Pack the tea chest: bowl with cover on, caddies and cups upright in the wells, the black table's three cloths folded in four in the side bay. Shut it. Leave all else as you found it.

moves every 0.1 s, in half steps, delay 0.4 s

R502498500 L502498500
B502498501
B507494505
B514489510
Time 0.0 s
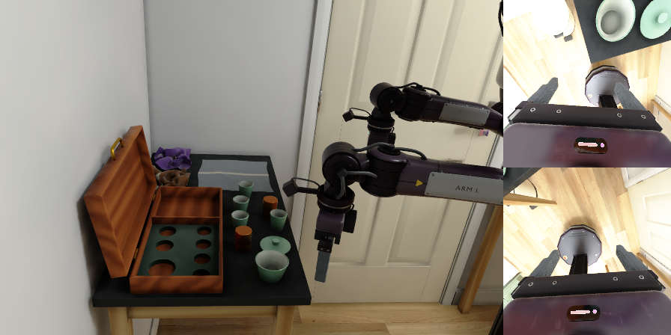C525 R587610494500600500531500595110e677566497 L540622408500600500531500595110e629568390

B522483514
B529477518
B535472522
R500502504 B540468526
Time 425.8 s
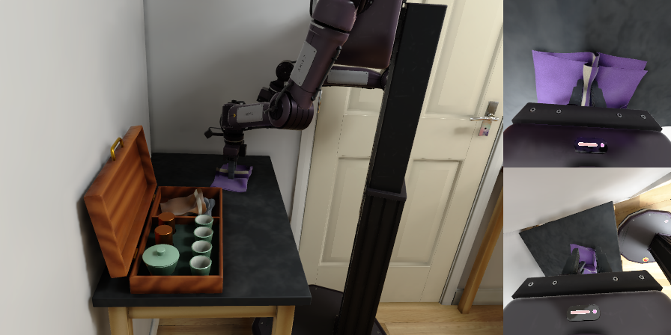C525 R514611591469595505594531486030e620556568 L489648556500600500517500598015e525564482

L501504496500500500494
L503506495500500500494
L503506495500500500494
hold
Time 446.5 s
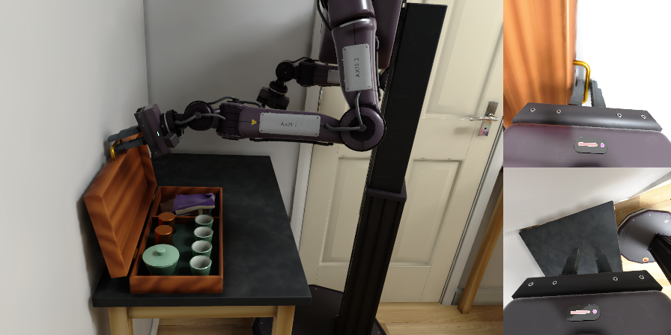C525 R514611591469595505594531486030e620556568 L419584460406534494466406497013e558561443

hold
hold
hold
hold
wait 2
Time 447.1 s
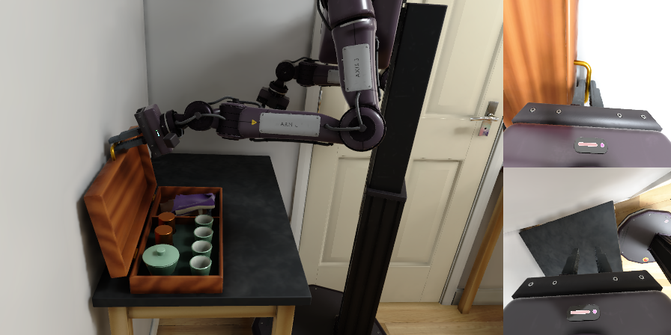C525 R514611591469595505594531486030e619556568 L419584460407535494465406498008e558561443

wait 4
L506494501500500500500
L513494501501500496500
L521494501502500491497e510492488
L530494504502500489506
L535494502503500485500
L540494503502500481500
L540496503502500481500
L540498503504500483500
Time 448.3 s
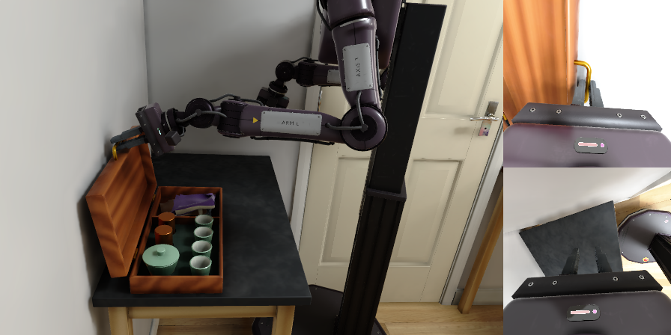C525 R514611591469595505594531486030e620556568 L421584461408539494462408498008e559560441

L540500503504500483500
L542502503502500481500
L542504503501500479500e512498499
L540504503502500481500
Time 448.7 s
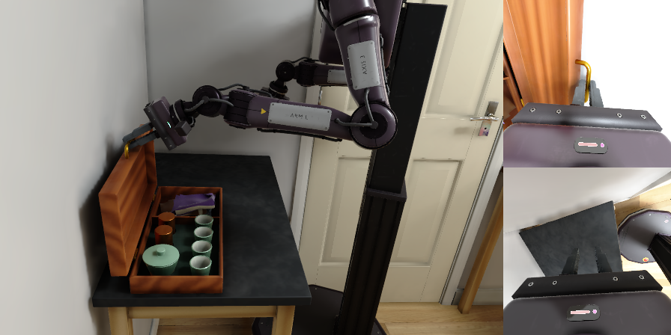C525 R514611591469595505594531486030e620556568 L428583461414550494450413498008e563558439

L538506504502498483500
L538508504503498487500
L540508503503500487500
L540510503501500487500
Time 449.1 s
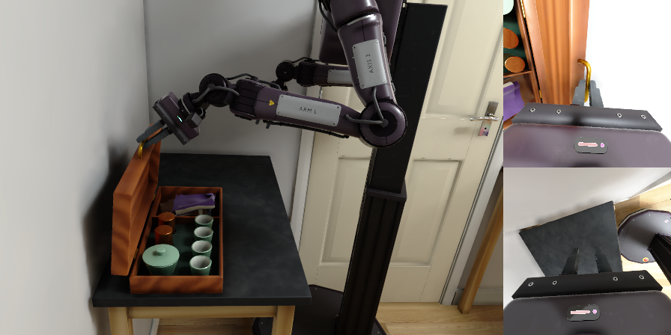C525 R514611591469595505594531486030e619556568 L437583461422562495438421497008e566557439

L538510504501500487500
L536512504502500489500e519500520
L536512504502500489500e520496516
L536514504502500491500e522494514
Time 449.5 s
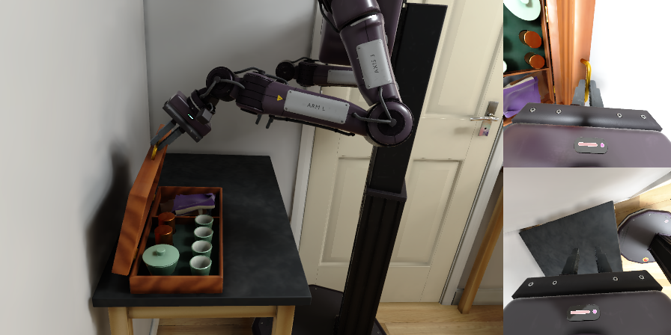C525 R514611591469595505594531486030e619557568 L445584462429570496430429496008e571557442

L534514505503500493500e523492509
L534514505503500493500
L534514505501500494500
L534516505501498494500
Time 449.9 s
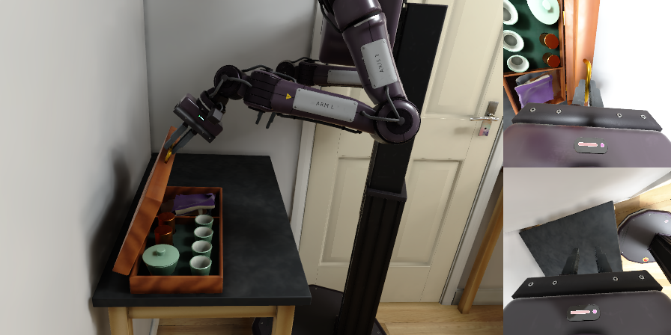C525 R514611591469595505594531486030e619556568 L453587462435576496424435496008e575556446

L532518505501498496500
L531518503501500496500
L532518505
L530518504502500498500
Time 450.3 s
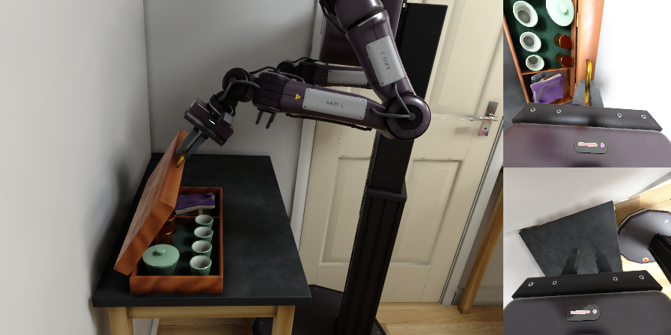C525 R514611591469595505594531486030e619556568 L460590463439579496421439495008e581554446

L526518504
L523516503
L517512504e511484485
L513508503
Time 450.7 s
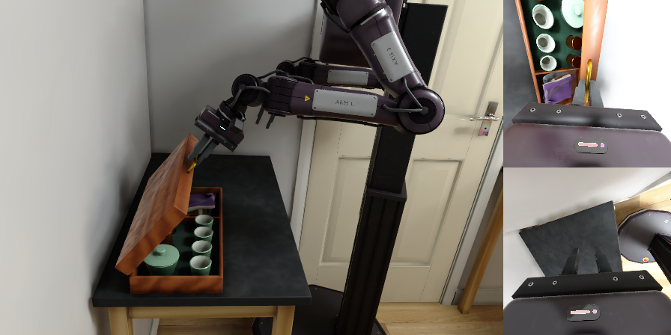C525 R514611591469595505594531486030e619556568 L467594463442581496419442495008e586549444

hold
hold
hold
L505502503
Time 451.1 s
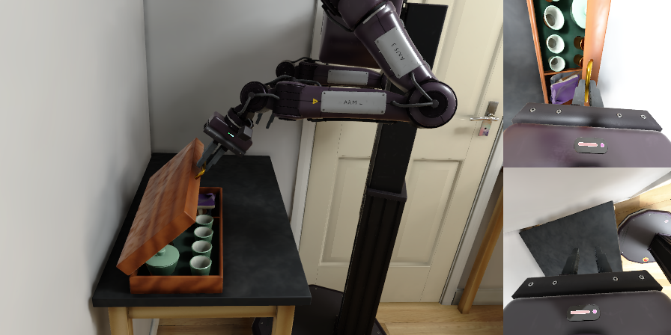C525 R514611591469595505594531486030e619556568 L471598464442582496419442495008e589545441

L509506502
L515512503
L519516504
L521520503500500498500
L523522503
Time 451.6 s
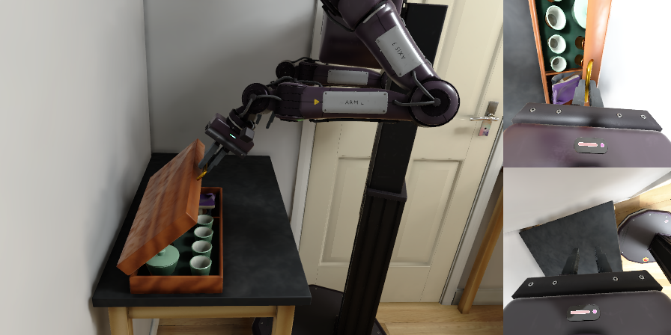C525 R514611591469595505594531486030e619556568 L472599464442582496419442495008e590545441

L523524503
L524526505
L523526503e509488496
L521526503e507490496
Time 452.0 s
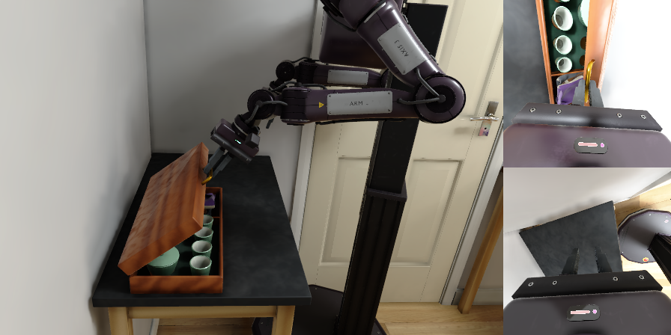C525 R514611591469595505594531486030e619556568 L476602464443582496418443495008e592542440

L521528503e508492498
L521528503
L519528504
L517528504500500502500
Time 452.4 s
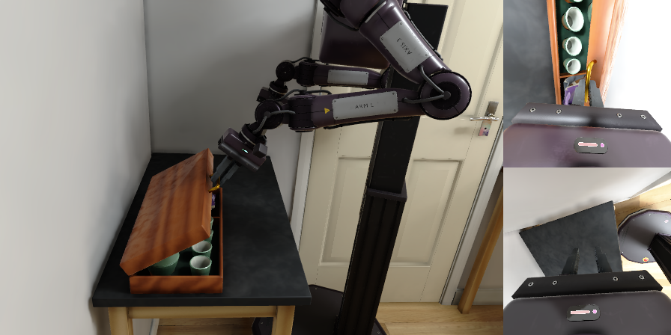C525 R514611591469595505594531486030e619556568 L480608464443582496418443495008e595540440

L517528504
L517528504
L515530503
L515530503500502500500
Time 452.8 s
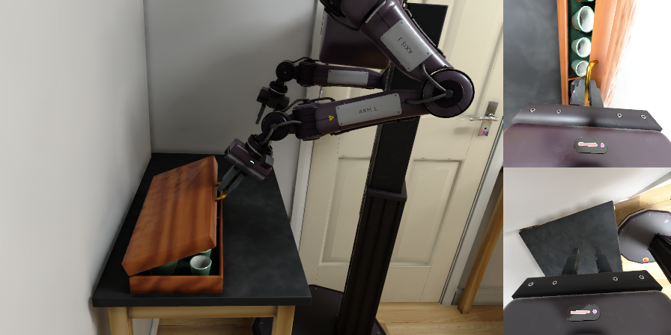C525 R514611591469595505594531486030e619557568 L484614464443582496418443494008e596539440

L513530503498500502500
L513530503498500502500
L511526504
L511524504500502500500e495504497
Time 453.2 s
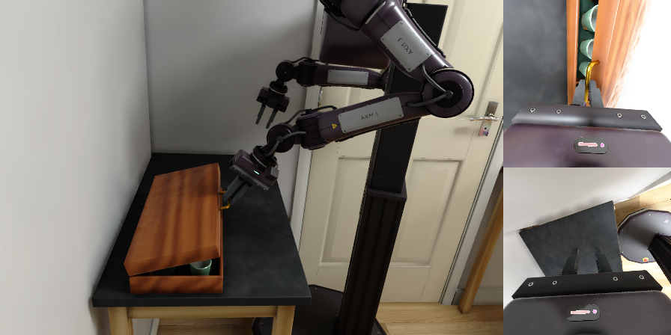C525 R514611591469595505594531486030e619557568 L487622465442581497419442494008e597539442

L509518504e495502495
L507510503500502500500
L507502503
L505500503
